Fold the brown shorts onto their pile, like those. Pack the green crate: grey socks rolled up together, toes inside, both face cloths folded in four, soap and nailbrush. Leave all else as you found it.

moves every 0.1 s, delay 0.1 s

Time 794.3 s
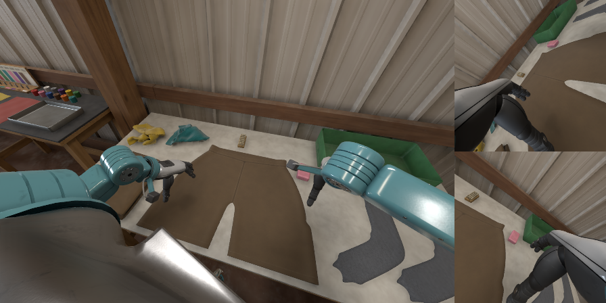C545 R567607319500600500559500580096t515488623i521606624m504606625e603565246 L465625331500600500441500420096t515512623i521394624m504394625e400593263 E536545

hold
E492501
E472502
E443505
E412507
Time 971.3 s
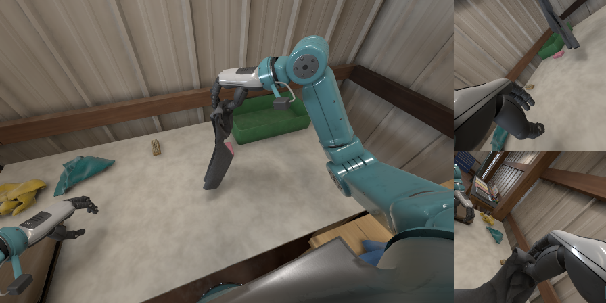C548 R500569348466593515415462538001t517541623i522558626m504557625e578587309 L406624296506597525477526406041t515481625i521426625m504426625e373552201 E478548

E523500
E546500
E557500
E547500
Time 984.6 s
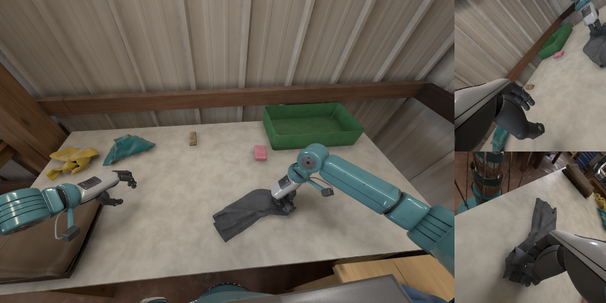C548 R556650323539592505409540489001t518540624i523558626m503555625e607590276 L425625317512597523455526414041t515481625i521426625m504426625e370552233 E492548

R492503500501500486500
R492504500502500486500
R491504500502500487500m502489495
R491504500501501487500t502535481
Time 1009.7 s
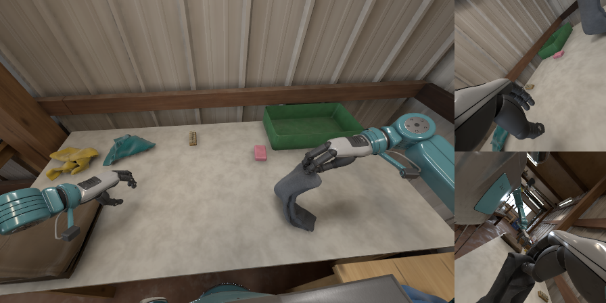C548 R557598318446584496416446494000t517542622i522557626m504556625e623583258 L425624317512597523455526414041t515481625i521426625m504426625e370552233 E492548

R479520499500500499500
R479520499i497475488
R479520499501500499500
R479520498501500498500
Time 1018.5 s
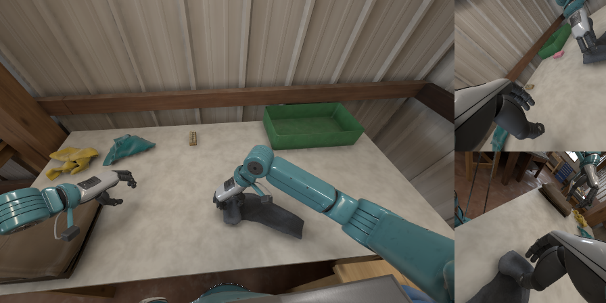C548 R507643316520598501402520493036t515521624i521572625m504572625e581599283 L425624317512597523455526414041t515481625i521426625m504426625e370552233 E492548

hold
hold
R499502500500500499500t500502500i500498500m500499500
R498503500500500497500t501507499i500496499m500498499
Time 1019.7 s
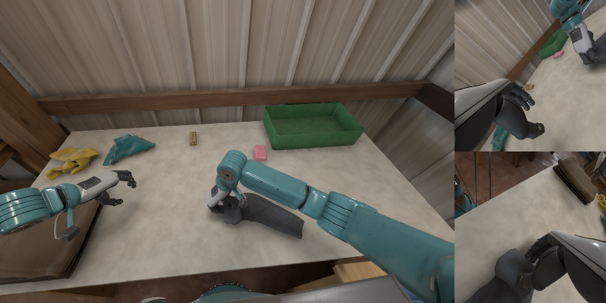C548 R504652316541591503409541493034t515523624i521571625m504571625e569599287 L425624317512597523455526414041t515481625i521426625m504426625e370552233 E492548

R501508500
R501505500
hold
hold
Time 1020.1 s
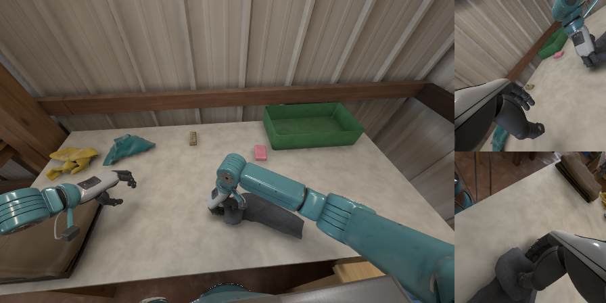C548 R504654316542591503410542493034t515523624i521571625m504571625e568599287 L425624317512597523455526414041t515481625i521426625m504426625e370552233 E492548

R500500500
Rt500504500i500498500m500499500
Rt501516497i499490498m500495499
R500501500t502527491i499482495m500491497
Rt502525491i499483495m500490497
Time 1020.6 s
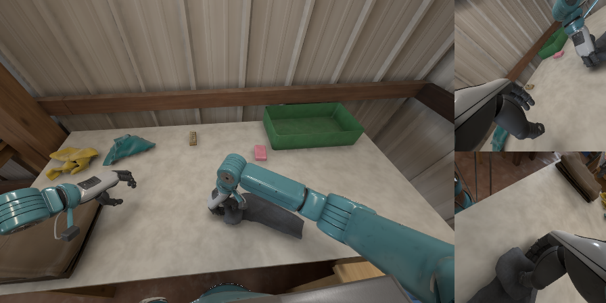C548 R504654316542591503410542493020t516532623i521565624m504568625e568599287 L425624317512597523455526414041t515481625i521426625m504426625e370552233 E492548

Rt502515495m500492498
R501500500t501508498i500493499m500496500
Rt501511496i500491497m500496499
R501501500t501509497i500492498m500496500
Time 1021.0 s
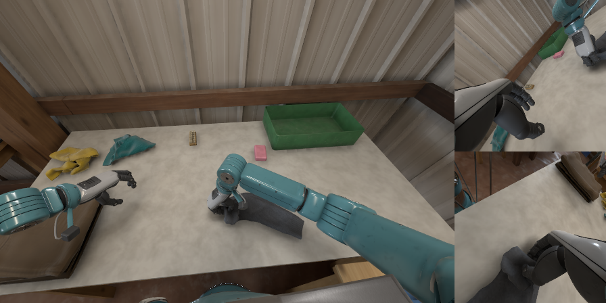C548 R504654316542591503409542493007t516539621i520560623m504562623e569599287 L425624317512597523455526414041t515481625i521426625m504426625e370552233 E492548

Rt501508498
R501501500
R501501500t501512496i500490497m501495498
R501501500t502517493i500486495m501493497
Rt502521491i499483494m501492497
R501501500t503527486i499479491m500490496
Rm500490496
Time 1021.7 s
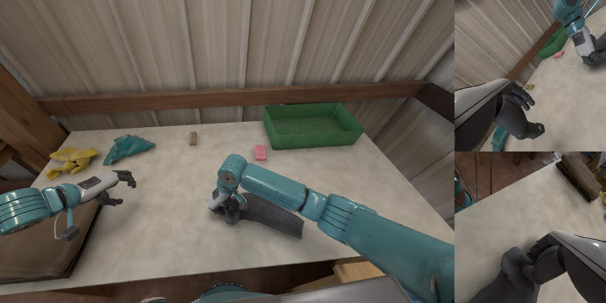C548 R505655316542591503409542493005t517539622i521559624m505560624e569599286 L425624317512597523455526414041t515481625i521426625m504426625e370552233 E492548

Rt503528486i497479491m500489496
R501500500i492482492
R502500500t502530485m501488495
R503500500t503531485i493481492m501488495
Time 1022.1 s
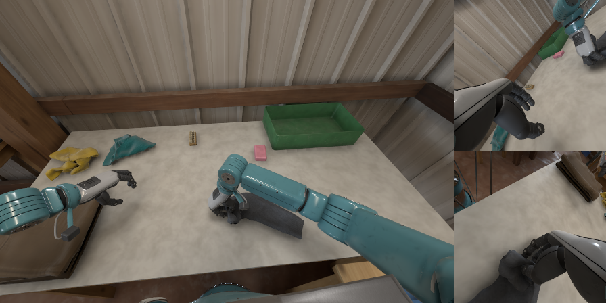C548 R505655316542591503409542493004t515539622i524557624m504559625e569599286 L425624317512597523455526414041t515481625i521426625m504426625e370552233 E492548

Ri498479490
Rt506531484i501478490m500488495
Ri502478490m500488495
Rt504532483
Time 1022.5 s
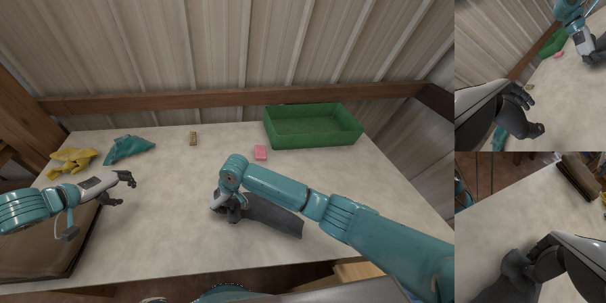C548 R506654316542591503409542493003t516539623i522557625m504558625e570599286 L425624317512597523455526414041t515481625i521426625m504426625e370552233 E492548

hold
Ri498478489m501488494
Ri498477489
hold
hold
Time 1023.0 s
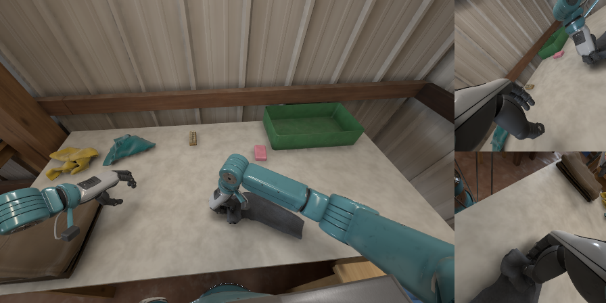C548 R506654316542591503409542493003t515539623i520557625m504557625e570599286 L425624317512597523455526414041t515481625i521426625m504426625e370552233 E492548

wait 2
Rt505533483
hold
R501500500500500501500
R501499501500500502500m501488494
R502498501500500505500
R503496500499500508500
R504494500499501512500
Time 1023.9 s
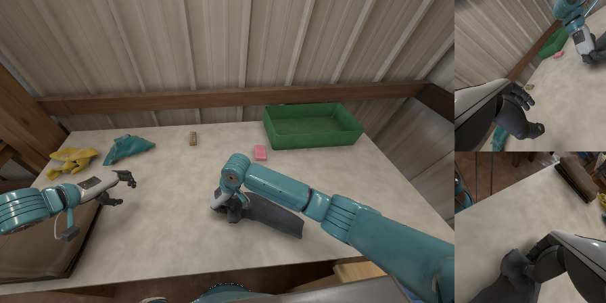C548 R506654317537593503408537493003t515539623i520557625m505557625e573600285 L425624317512597523455526414041t515481625i521426625m504426625e370552233 E492548

R505492501499501514500
R506492500499501515500
R507492501499501515500
R507493501499501515500m500487494
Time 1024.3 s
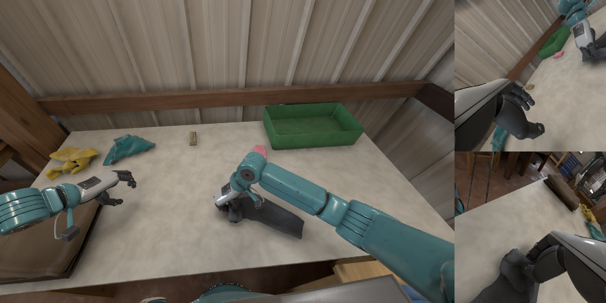C548 R508651317518598501402518494003t515539623i520557625m505557625e583601281 L425624317512597523455526414041t515481625i521426625m504426625e370552233 E492548

R508494501499501516500
R509494500499501516500
R510495500499501515500
R509496501500501515500
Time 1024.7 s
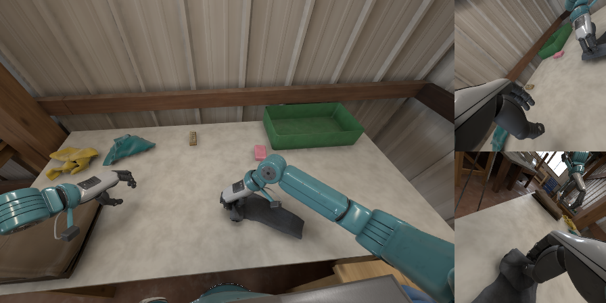C548 R510648317496600500400496495003t515540623i520557625m504557625e591601275 L425624317512597523455526414041t515481625i521426625m504426625e370552233 E492548

R509496501500501516500
R510496501499502516500
R511497501499502515500
R511499500499502515500
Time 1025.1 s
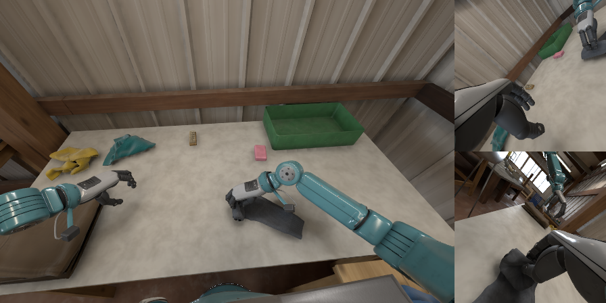C548 R513646317473596499404473498003t515540623i520558625m504558626e597602268 L425624317512597523455526414041t515481625i521426625m504426625e370552233 E492548

R512501500500502515500
R514503500500502515500
R514504500500502515500i500475488
R514505500500503515500
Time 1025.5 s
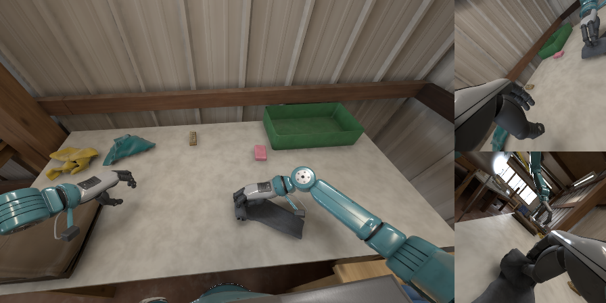C548 R518646317453588500412453500003t515540623i520558625m504558626e599603261 L425624317512597523455526414041t515481625i521426625m504426625e370552233 E492548

R513507500500503513500
R512508500500503510500i500475488
R511509500500502507500
R510509500501502506500
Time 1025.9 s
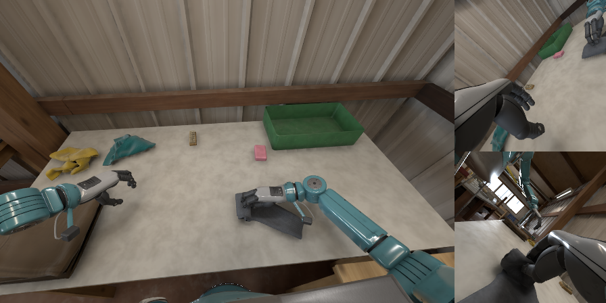C548 R523649317439579503421439504003t515540623i520558625m504558626e597606256 L425624317512597523455526414041t515481625i521426625m504426625e370552233 E492548

R509508500501502505500m501486493
R507506499500501504500
R505504500
R502503501500500501500
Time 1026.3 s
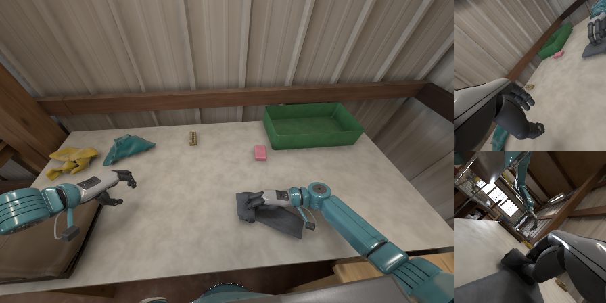C548 R526651317434575504426433505003t515540623i521558625m504558626e596607255 L425624317512597523455526414041t515481625i521426625m504426625e370552233 E492548

hold
hold
hold
Rt504530485i499477489m500487493
R499499500t502517493i499485494m500492496
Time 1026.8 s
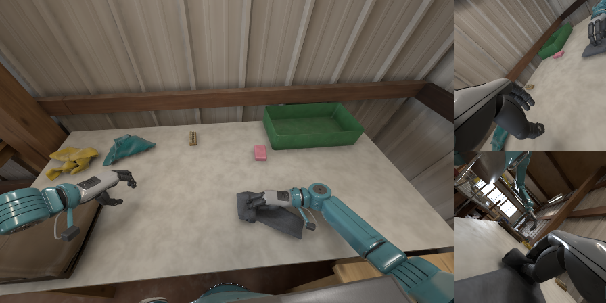C548 R526652318433574505426433505003t515540623i521558625m504558626e596607255 L425624317512597523455526414041t515481625i521426625m504426625e370552233 E492548

R498498500t501500500i500498499m500500499
R498498500t500494501i501501500m500501499
R498498500t500489501i501506500m500506499
R498498500t500493501i501503500m500503500
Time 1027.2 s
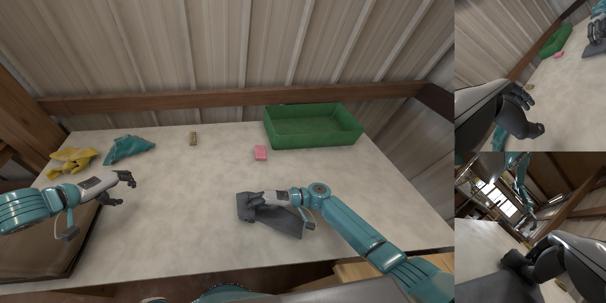C548 R526651318433574505426433505012t515534624i521560626m504561625e596607255 L425624317512597523455526414041t515481625i521426625m504426625e370552233 E492548

R498498500t500491501i500506500m500506500
R498499500t500496500
R499499500t500498500i500503500m500502500
Rm500501500
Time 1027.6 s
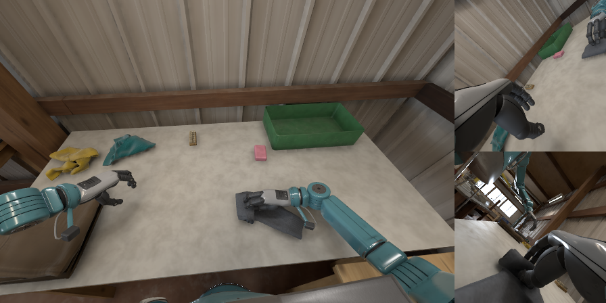C548 R525651318433574504426433505024t515527624i521566626m504566625e596607255 L425624317512597523455526414041t515481625i521426625m504426625e370552233 E492548

R502499500t500499500i500502500m500502500
R505499499
R509498499
R512497499500500499500t500498500i500502500m500502500
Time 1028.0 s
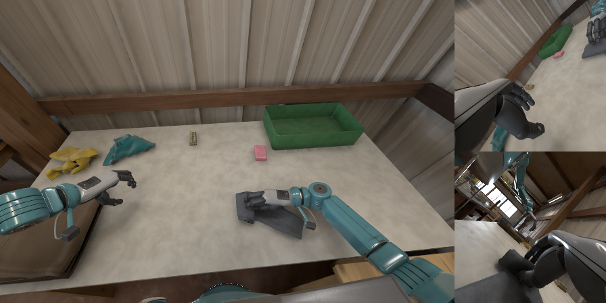C548 R527650317433574504426433505026t515526624i521568626m504568625e597607255 L425624317512597523455526414041t515481625i521426625m504426625e370552233 E492548

R512493500500500494500t500495500i500504500m500505500
R509489500499500489500i500504500
R504486500499499485500
R500486501499499483500
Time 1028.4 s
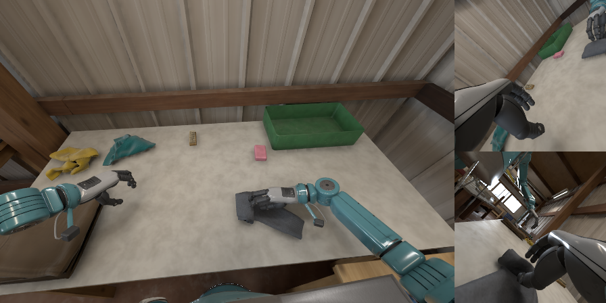C548 R531646317444583503417444505035t515522624i521572626m504572625e604602255 L425624317512597523455526414041t515481625i521426625m504426625e370552233 E492548

R496487501499499482500
R494489501499500482500t500498500i500502500m500501500e513483519
R492492501499500482500t500496500i500504500m500504500
R490495501499500482500
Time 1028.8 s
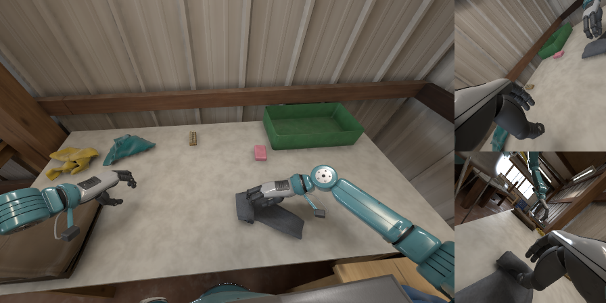C548 R530643318468595502405468505039t515520624i521574626m504574625e609596262 L425624317512597523455526414041t515481625i521426625m504426625e370552233 E492548

R488498501499499482500
R487500501499499482500
R486501501499500482500
R486501502499500481500
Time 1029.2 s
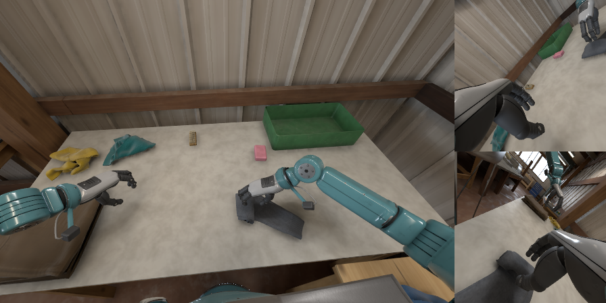C548 R525643318494600501400494504043t515518624i521576626m504577625e604595271 L425625317512597523455526414041t515481625i521426625m504426625e370552233 E492548

R486501502499500481500
R486501501499500482500
R487501501499500484500
R489501501499499486500
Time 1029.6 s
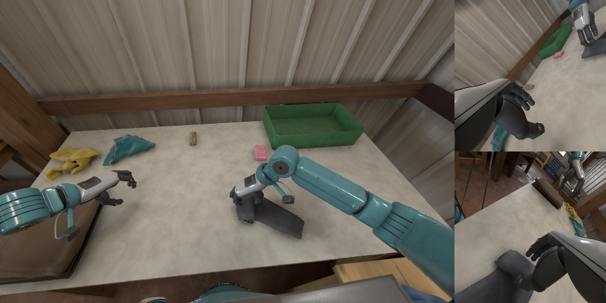C548 R521643319520598499402520504043t515518624i521576626m504577625e593596281 L425624317512597523455526414041t515481625i521426625m504426625e370552233 E492548

R492501501500499490500
R495500501500500493500
R498500500
hold
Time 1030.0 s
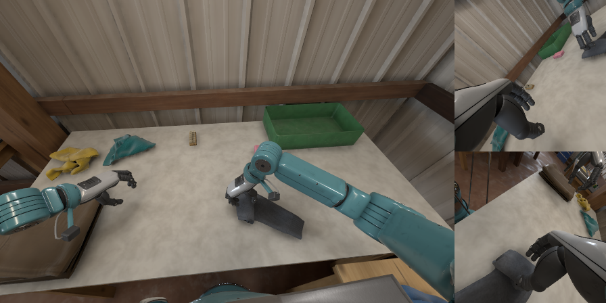C548 R519643319531595499405531504043t515518624i521576626m504577625e587595285 L425624317512597523455526414041t515481625i521426625m504426625e370552233 E492548

hold
hold
R499501500500500499500m500499500
R498503500500499498500
R496506500500498496500
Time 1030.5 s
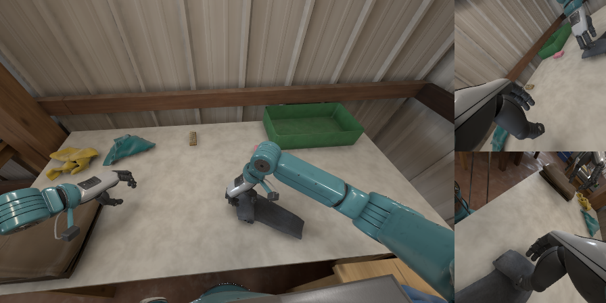C548 R519643319532595499405532503043t515518624i521576626m504576625e587596285 L425624317512597523455526414041t515481625i521426625m504426625e370552233 E492548

R495508500500498495500
R494510500500498494500
R494512499500498493500
R496512499
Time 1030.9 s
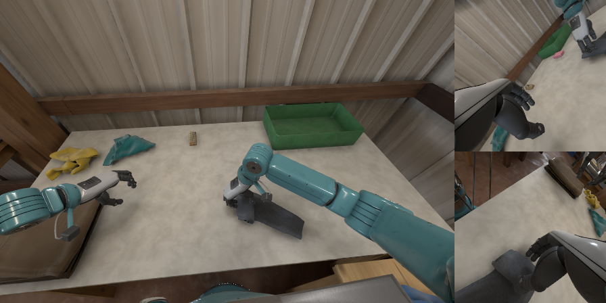C548 R517647319539592500408539501043t515518624i521576626m504576625e581596287 L425624317512597523455526414041t515481625i521426625m504426625e370552233 E492548

R499512500500499498500
R501512500500500499500
R502511500
R501507500
